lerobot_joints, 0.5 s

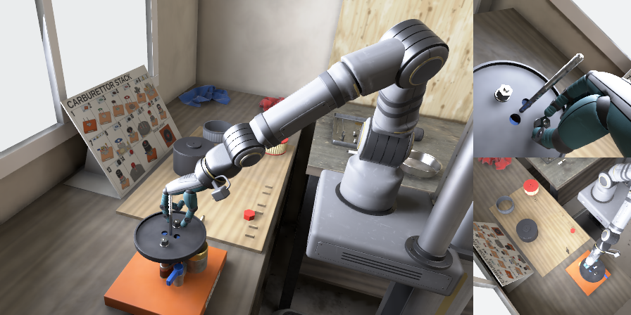R joints -87 29 -51 114 -3 13 51, 441 287 968, 3 12 -99, 100 1 3, 9, tips 13 24 104, 13 55 105, 5 36 62. Torso joints 586. Base. Camera 209 779 1430, 21 -84 -49, -95 -29 9
{"j1.pos": -87.0, "j2.pos": 28.9, "j3.pos": -50.7, "j4.pos": 114.2, "j5.pos": -3.0, "j6.pos": 13.4, "j7.pos": 51.0, "grip.pos": 11, "thumb_x.pos": 12.9, "thumb_y.pos": 24.0, "thumb_z.pos": 104.1, "index_x.pos": 13.0, "index_y.pos": 55.2, "index_z.pos": 105.0, "middle_x.pos": 5.3, "middle_y.pos": 36.4, "middle_z.pos": 62.1, "t1.pos": 585.8, "forward.pos": 0.0, "left.pos": 0.0, "turn_left.pos": 0.0}

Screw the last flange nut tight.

{"j1.pos": -86.7, "j2.pos": 29.1, "j3.pos": -50.5, "j4.pos": 114.2, "j5.pos": -2.9, "j6.pos": 13.2, "j7.pos": 50.9, "grip.pos": 4, "thumb_x.pos": 12.9, "thumb_y.pos": 28.0, "thumb_z.pos": 104.1, "index_x.pos": 13.0, "index_y.pos": 51.2, "index_z.pos": 105.0, "middle_x.pos": 5.3, "middle_y.pos": 36.4, "middle_z.pos": 62.0, "t1.pos": 585.8, "forward.pos": 0.0, "left.pos": -0.1, "turn_left.pos": 0.0}
